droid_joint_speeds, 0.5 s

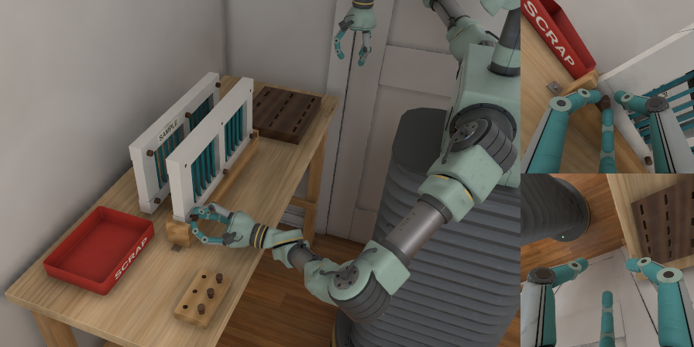R joints 121 55 -96 117 -108 123 -110, 393 -270 268, 0 0 -100, 64 -77 0, 62, tips 0 -39 147, 33 19 146, -34 20 147. L joints 39 54 -74 98 -37 -61 -45, 627 331 38, 100 2 3, -3 -1 100, 24, tips 0 20 146, 18 -9 146, -17 -9 146. Torso joints 341. Base. Camera 181 1078 847, 28 -74 -61, -93 -37 2

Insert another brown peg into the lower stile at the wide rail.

[0.00, 0.00, 0.00, 0.00, 0.00, 0.00, 0.00, 0.56, 0.000, 0.000, 0.000, 0.000, 0.000, 0.000, 0.000, 0.000, 0.000, -0.04, 0.05, 0.00, 0.10, 0.04, -0.03, -0.02, 0.79, 0.000, 0.000, 0.000, 0.001, -0.002, 0.002, 0.000, -0.003, 0.001, 0.000, 0.000, 0.000, 0.000]
